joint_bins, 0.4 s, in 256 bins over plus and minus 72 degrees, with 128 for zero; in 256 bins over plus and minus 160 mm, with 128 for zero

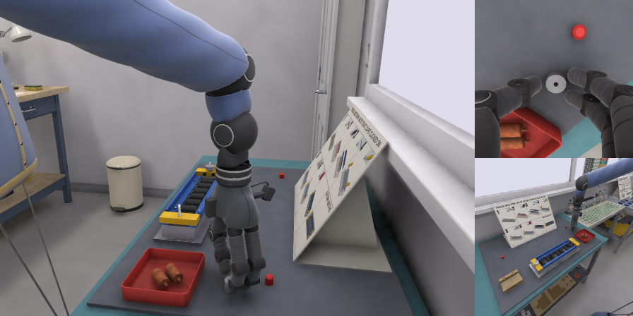R joints 117 49 -128 111 -69 10 -146, 706 -355 39, -1 0 -100, 40 -91 0, 31, tips 0 -27 177, 15 27 178, -15 26 178. Torso joints 581. Base. Camera 665 -941 442, 8 95 -30, 100 -8 1

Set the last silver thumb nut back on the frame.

127 128 128 128 129 127 128 52 128 128 128 128 128 128 128 128 128 128 128 128 128
